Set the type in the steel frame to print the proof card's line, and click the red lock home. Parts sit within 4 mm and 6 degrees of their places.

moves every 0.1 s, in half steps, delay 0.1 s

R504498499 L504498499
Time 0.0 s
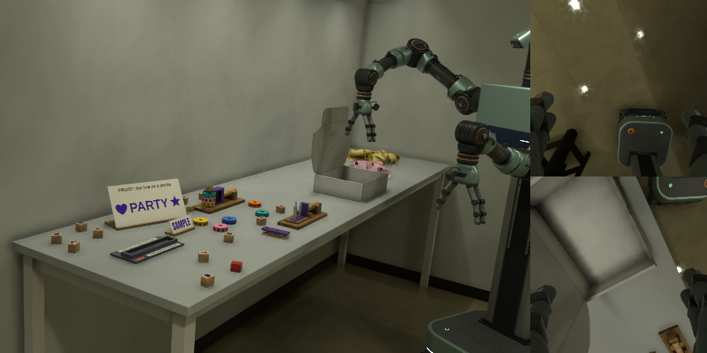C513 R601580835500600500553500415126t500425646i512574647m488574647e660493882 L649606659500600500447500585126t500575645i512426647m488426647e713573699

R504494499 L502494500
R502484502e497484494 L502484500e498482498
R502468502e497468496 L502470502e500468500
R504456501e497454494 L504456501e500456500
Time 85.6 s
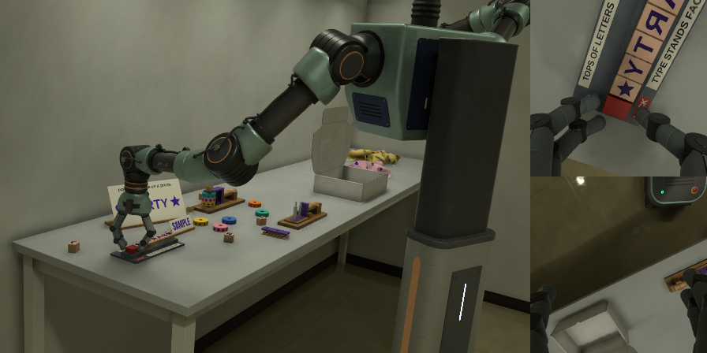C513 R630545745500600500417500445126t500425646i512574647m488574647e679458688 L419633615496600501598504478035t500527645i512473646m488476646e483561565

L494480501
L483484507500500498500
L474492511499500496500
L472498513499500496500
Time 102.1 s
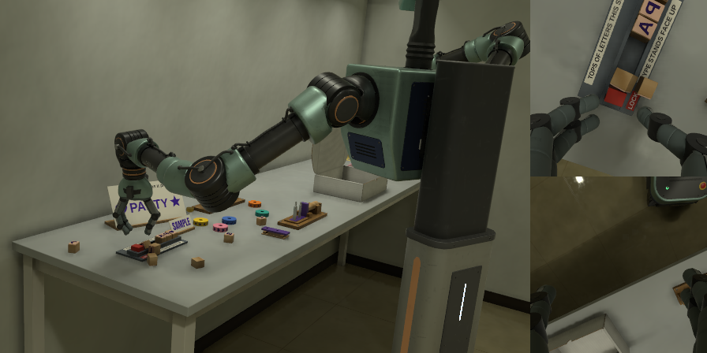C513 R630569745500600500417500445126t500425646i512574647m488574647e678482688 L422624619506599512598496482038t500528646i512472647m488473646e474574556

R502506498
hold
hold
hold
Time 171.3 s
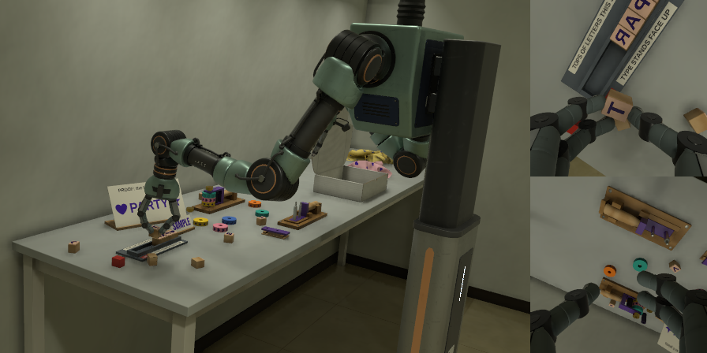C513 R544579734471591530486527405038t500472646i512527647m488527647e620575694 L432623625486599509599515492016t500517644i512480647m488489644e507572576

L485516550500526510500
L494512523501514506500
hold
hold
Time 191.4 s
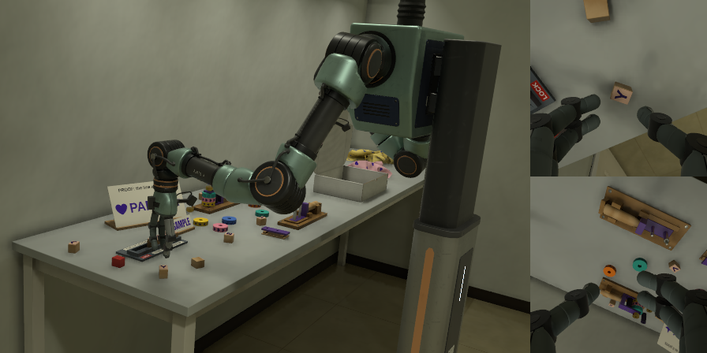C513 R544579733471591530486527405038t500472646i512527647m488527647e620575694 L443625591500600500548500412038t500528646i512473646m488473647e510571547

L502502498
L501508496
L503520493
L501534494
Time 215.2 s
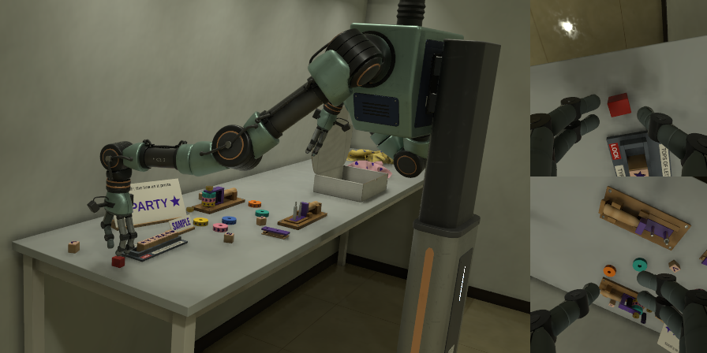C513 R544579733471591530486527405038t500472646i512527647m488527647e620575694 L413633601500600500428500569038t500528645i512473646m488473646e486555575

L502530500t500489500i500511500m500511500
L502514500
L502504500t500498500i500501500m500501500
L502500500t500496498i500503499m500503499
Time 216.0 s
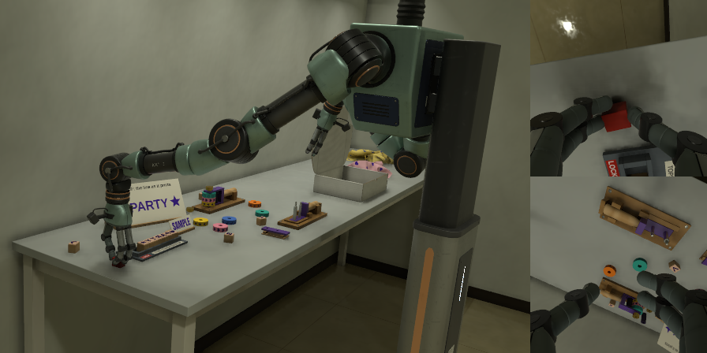C513 R544579733471591530486527405038t500472646i512527647m488527647e620575694 L412638601500600500428500569017t500517644i512487645m488479646e484553578

L504496497m500511497
L504484497t500493498i500502500
L504468499
L503444504500502502500
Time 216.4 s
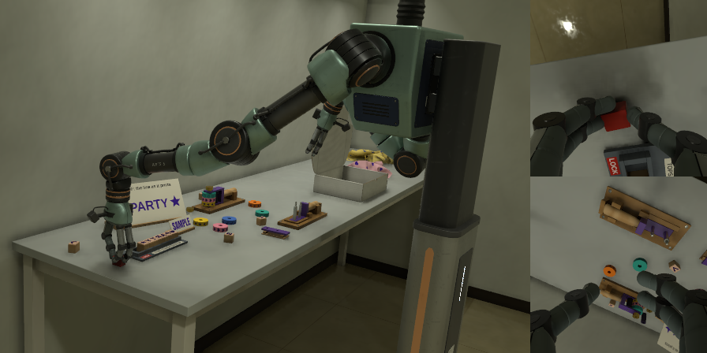C513 R544579733471591530486527405038t500472646i512527647m488527647e620575694 L412635601500600500428500569015t500516645i512489644m488479647e486555576

L508432513503502504500
L518448533505504507500
L530476551508508513500
L535494565509510517500
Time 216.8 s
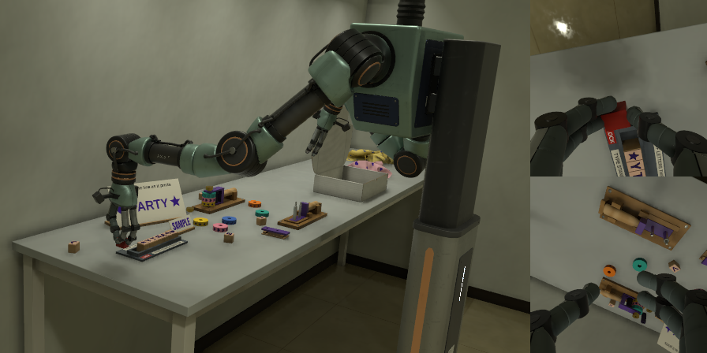C513 R544579733471591530486527405038t500472646i512527647m488527647e620575694 L415625607494600503430494571015t500516645i512490644m488479647e491561573

L533500567509508517500
L523504549506506511500
L513508524503504506500
L506506509
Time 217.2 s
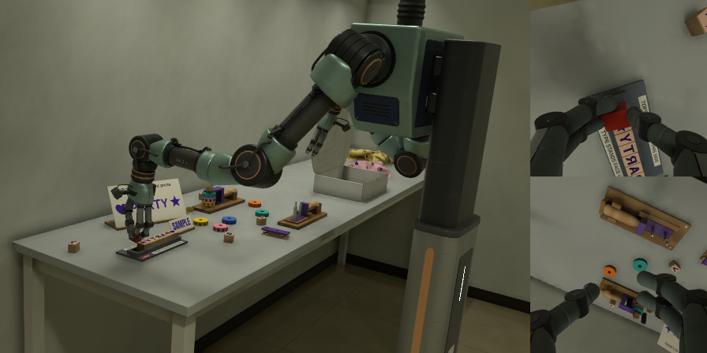C513 R544579733471591530486527405038t500472646i512527647m488527647e620575694 L420626618486599508435484574015t500516645i512490644m488479647e498566575

L502502502502500502500t500492498m500512497
hold
hold
L502502498t500492497i500501500m500514496
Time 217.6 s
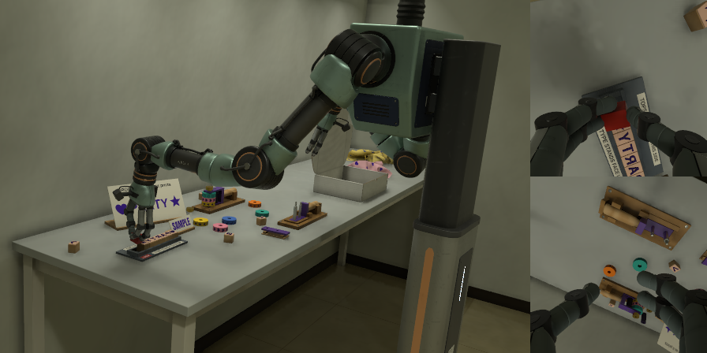C513 R544579733471591530486527405038t500472646i512527647m488527647e620575694 L420626619485598509435483574015t500516645i512490644m488479647e499567575

L502510498498498500500
L502518502
L505518507
L505516507
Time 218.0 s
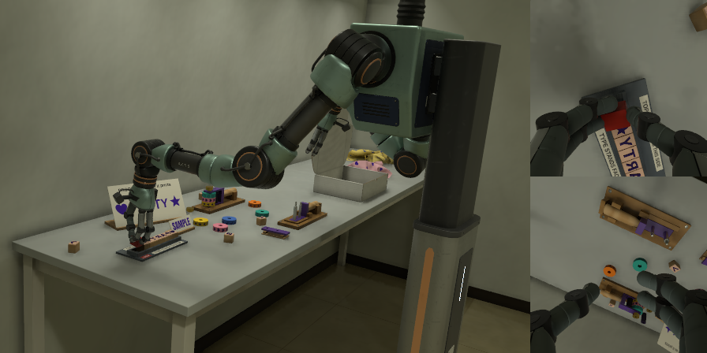C513 R544579733471591530486527405038t500472646i512527647m488527647e620575694 L421630619485599508434484574014t500516645i512491644m488479647e499567576

L505512503t500493497m500512496
L504510501
L504508499i500499500m500513496
L506508497i500500499
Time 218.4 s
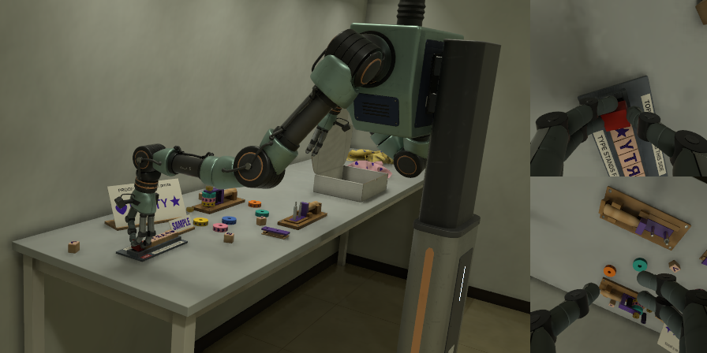C513 R544579733471591530486527405038t500472646i512527647m488527647e620575694 L421633620485599508434484574014t500516645i512491644m488479647e500567577

L506506497500500498500
L502506498494500489500t500492497
L494508501488500480500
L494508503488500478500i500500501
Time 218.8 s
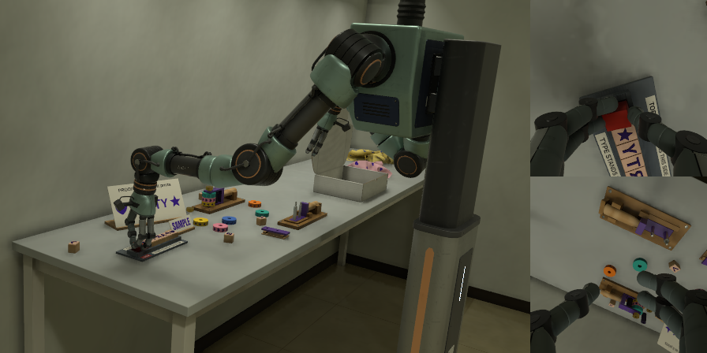C513 R544579733471591530485527405038t500472646i512527647m488527647e620575694 L421634620492600504433492574015t500517645i512491643m488480647e495563581

L496504503488500482500
L500498500494500489500
L502498500
hold
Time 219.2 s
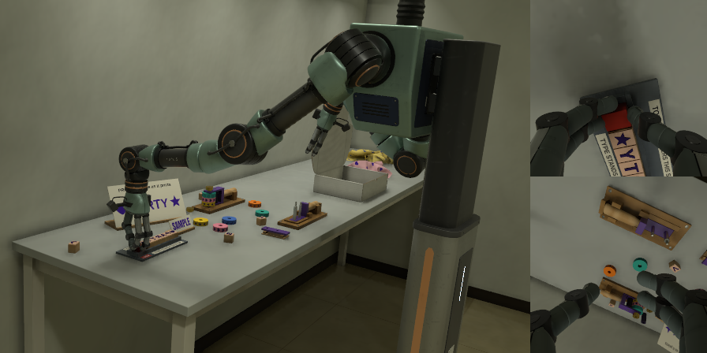C513 R544579733471591530486527405038t500472646i512527647m488527647e620575694 L420635620501600499433502574015t500517645i512491644m488480647e489556587

hold
Lt500493498m500509497
L502500500t500498499m500503499
Lt500501500i500499500m500499500
L502498500t500502500i500497500m500498500
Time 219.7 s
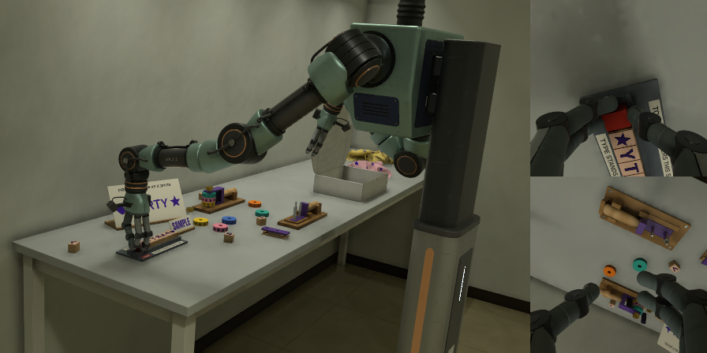C513 R544579733471591530486527405038t500472646i512527647m488527647e620575694 L420635620501600499433501574015t500517645i512491644m488479647e489555587

L502494500t500504500i500496500m500497500
L502490498t500504500i500495500m500496500
L502486498t500509500i500487501m500493499
L504484497t500507500i500487502m500497500
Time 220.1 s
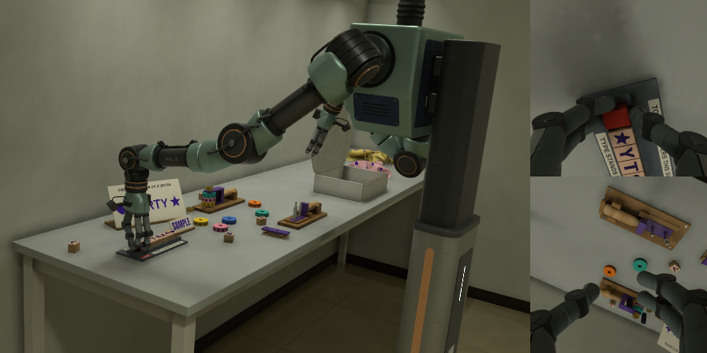C513 R544579733471591530486527405038t500472646i512527647m488527647e620575694 L420634620501600499433501574024t500522645i512487644m488475647e489556587

L506480497i500489502
L509478492
L516482487
L525490481500500502500i500498500
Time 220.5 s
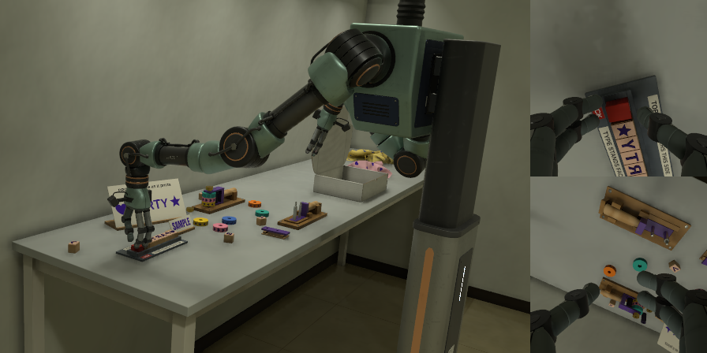C513 R544579733471591530486527405038t500472646i512527647m488527647e620575694 L421630619501600499433501574037t500528645i512474646m488473647e492559584

L529500480
L525504481
L516506489
L507506495
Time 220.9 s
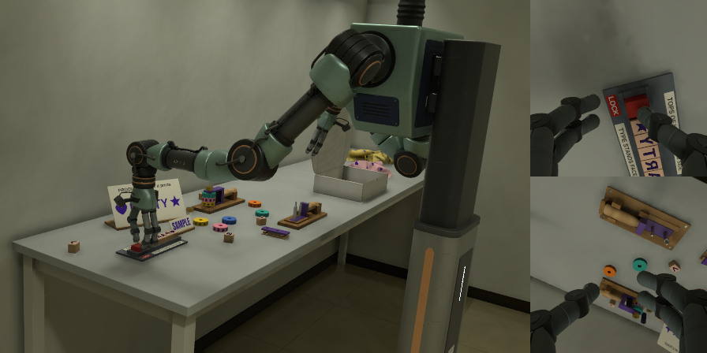C513 R544579733471591530486527405038t500472646i512527647m488527647e620575694 L426631616500600499433501574038t500528645i512473646m488473647e497564579

L502504500
hold
hold
hold
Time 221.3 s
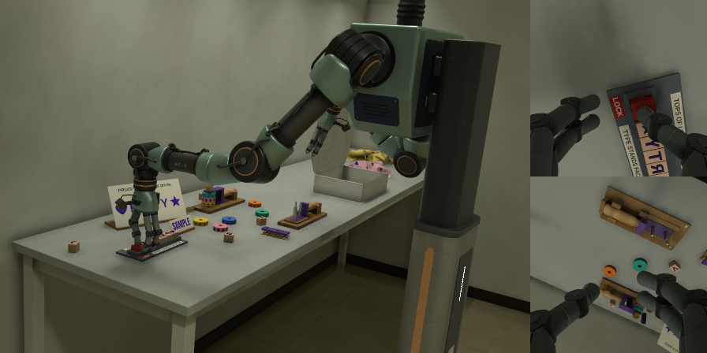C513 R544579733471591530486527405038t500472646i512527647m488527647e620575694 L427632616500600499433501574038t500528645i512473646m488473647e497564579

L502500498
L502506498
L502512500
L502516498
L504520497500500500500t500502501
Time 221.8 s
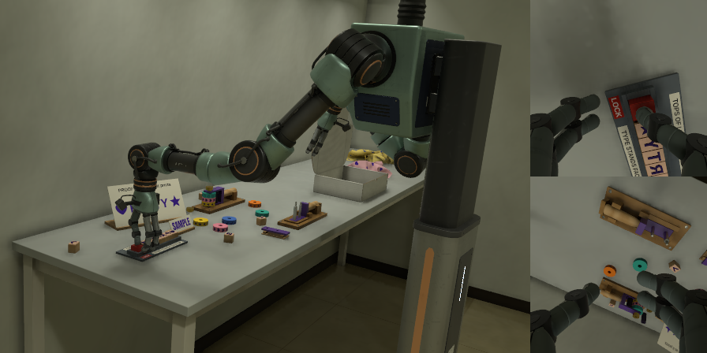C513 R545579733470591530485527405038t500472646i512527647m488527647e620575694 L426632616499600500433499574036t500526644i512473646m488473647e496564579

L505522495t500503502
L505522493t500505502
L507524493t500506503
L507526493
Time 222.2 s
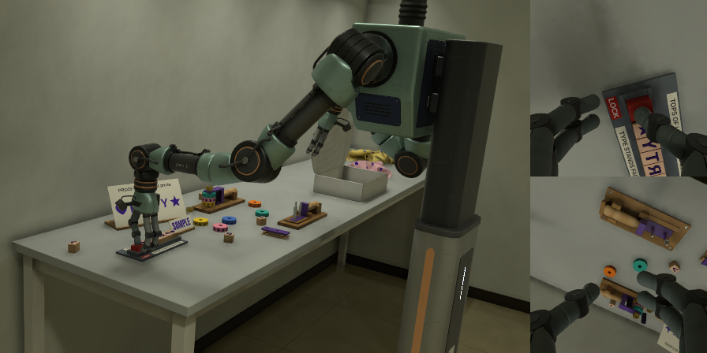C513 R545579733470591530485527405038t500472646i512527647m488527647e620575694 L426633616498600502433497574035t500524644i512473646m488473647e497564579

Lt500507503
Lt500508503
Lt500509504
Lt500510504
L507522493t500511504
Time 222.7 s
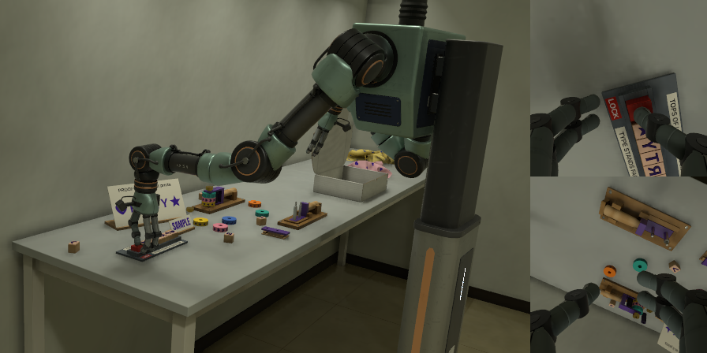C513 R545579733470591530485527405038t500472646i512527647m488527647e620575694 L426633616497600502433497574035t500524644i512473646m488473647e497565579

L507518493t500512504
L505514495t500512504
L505508495t500512503
L504500497t500512503
L502490498
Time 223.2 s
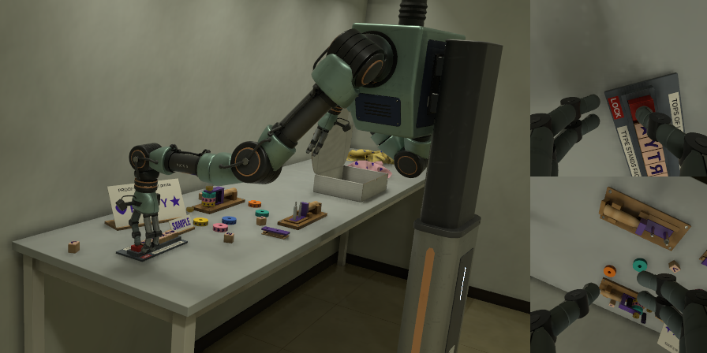C513 R545579733470591530486527405038t500472646i512527647m488527647e620575694 L427632615499600501433498574038t500528646i512473646m488473647e497565578

L502478500
L502464498t500499499
L506450497t500501497i500492500m500492499
L507438497t500509497i500483500m500483499
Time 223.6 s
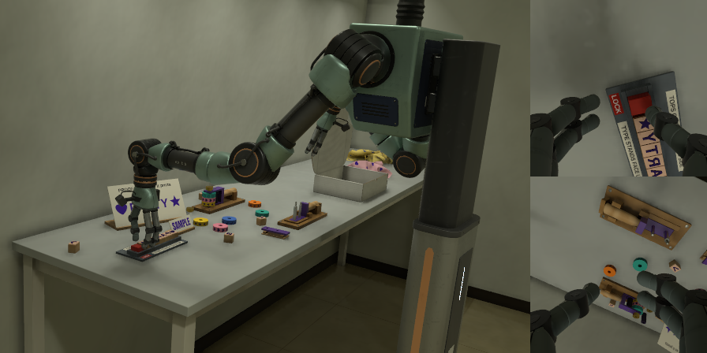C513 R544579733471591530486527405038t500472646i512527647m488527647e620575694 L426627616500600500433500574046t500536648i512473646m488473647e497565577

L511434496t500518498i500476500m500476499
L519428494t500524499i500473500m500473500
L527428493t500527500i500472500m500475501
L531430490t500523500i500477500m500476500
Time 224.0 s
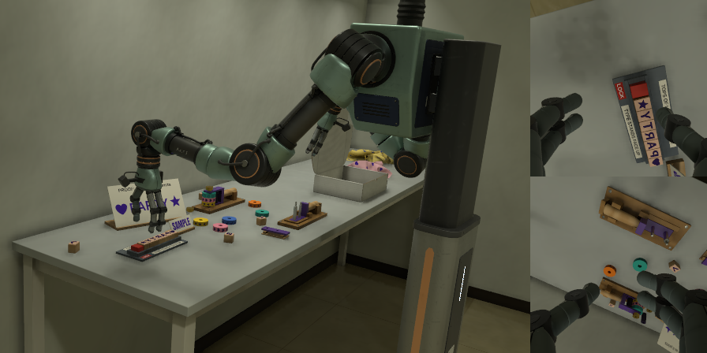C513 R544579733471591530486527405038t500472646i512527647m488527647e620575694 L429613615499600500433500574093t500556646i512446647m488446647e498566574

L533444490t500515499i500485499
L531456490t500507499i500493499
L523470494t500502500
L513484495
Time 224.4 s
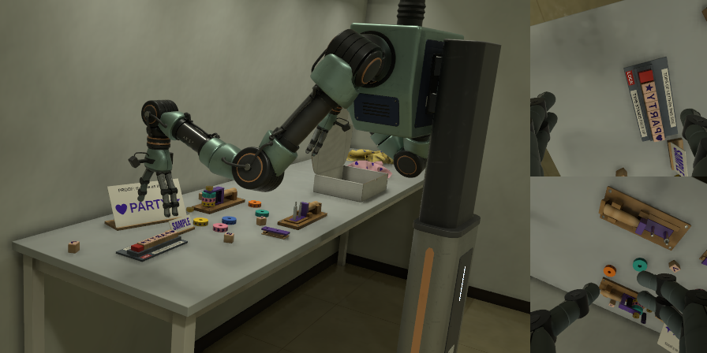C513 R544579733471591530486527405038t500472646i512527647m488527647e620575694 L436602613499600500433500574126t500575645i512427647m488426647e499567571

L506492497
hold
hold
hold
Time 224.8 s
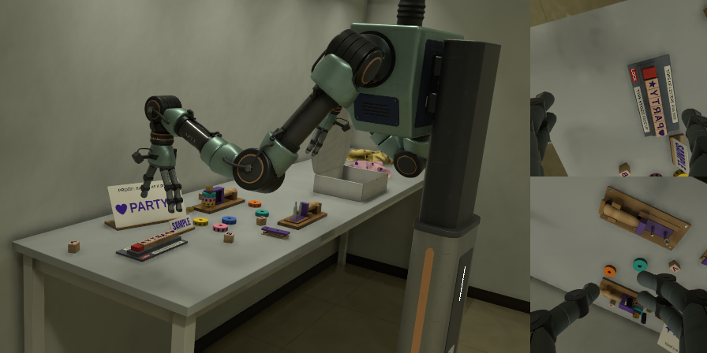C513 R544579733471591530486527405038t500472646i512527647m488527647e620575694 L437601613500600500433500574126t500575645i512426646m488426647e499567570

L502498500
hold
hold
hold
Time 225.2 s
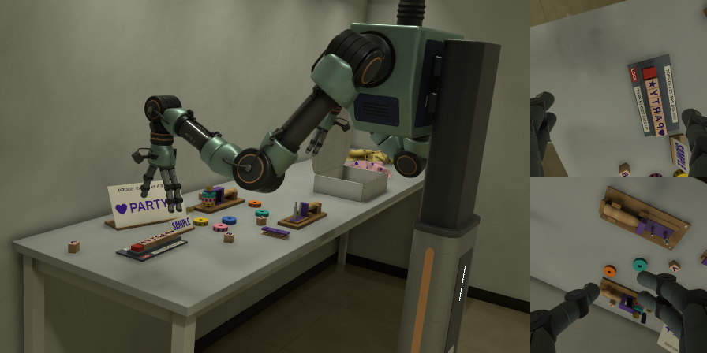C513 R544579733471591530486527405038t500472646i512527647m488527647e620575694 L437601613500600500433500574126t500575645i512426646m488426647e499567570

hold
hold
hold
hold
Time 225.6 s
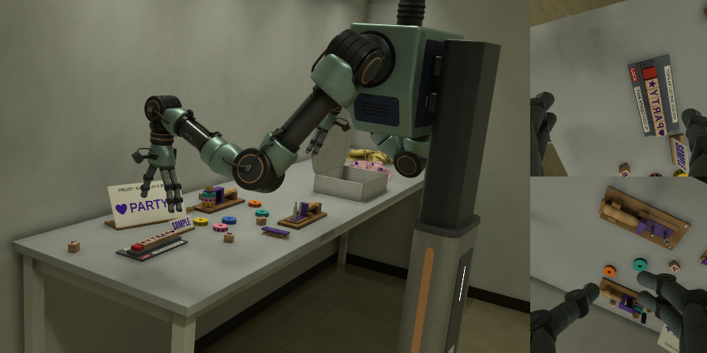C513 R544579733471591530486527405038t500472646i512527647m488527647e620575694 L437601613500600500433500574126t500575646i512426646m488426647e499567570

done
